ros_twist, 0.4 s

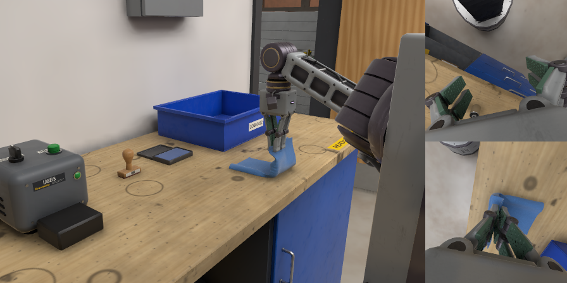R 13 -786 92, -2 3 -100, 70 -72 -4, 3. L 507 -20 134, 0 0 -100, 0 100 0, 112. Camera 315 139 413, -13 -94 -31, -99 13 0

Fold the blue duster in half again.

right_twist: {linear: {x: 0.018, y: -0.018, z: 0.002}, angular: {x: 0.03, y: 0.02, z: 0.00}}
right_gripper: {position: 0.001}
left_twist: {linear: {x: 0.000, y: 0.000, z: 0.000}, angular: {x: 0.00, y: 0.00, z: 0.00}}
left_gripper: {position: 0.112}
